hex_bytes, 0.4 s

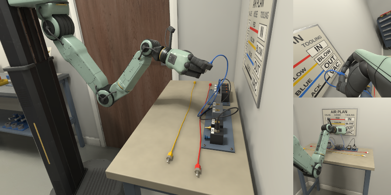R 218 186 669, 93 37 -6, -6 -1 -100, 0, tips 23 42 128, 24 68 131, 8 54 76, -13 51 68. Camera 411, -4 39 92, 100 9 0

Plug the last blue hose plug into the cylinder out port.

793667A765509EF90FFFF800800800800800800800800800800800800
